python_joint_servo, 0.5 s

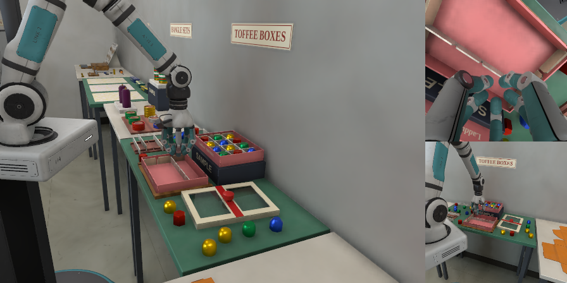R joints -27 16 122 -1 43 -73, 449 194 75, 0 -1 -100, -18 98 -1, 24, tips 0 -20 147, 19 -6 147, 12 16 146, -12 16 147, -19 -6 146. Torso joints 605. Base. Camera 631 -783 473, -6 94 -34, 100 8 3
arm.servo_j([-0.468, 0.281, 2.125, -0.016, 0.746, -1.276])
arm.gripper.move(0.024)
arm.move_thumb(0.000, -0.020, 0.147)
arm.move_index(0.019, -0.006, 0.147)
arm.move_middle(0.012, 0.016, 0.146)
arm.move_ring(-0.012, 0.016, 0.147)
arm.move_little(-0.019, -0.006, 0.146)
torso.move(0.605)
base.move(0.000, 0.000, 0.000)

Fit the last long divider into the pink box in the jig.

arm.servo_j([-0.713, 0.285, 2.086, -0.075, 0.595, -0.971])
arm.move_index(0.018, -0.006, 0.146)
arm.move_middle(0.011, 0.016, 0.146)
arm.move_little(-0.020, -0.007, 0.147)
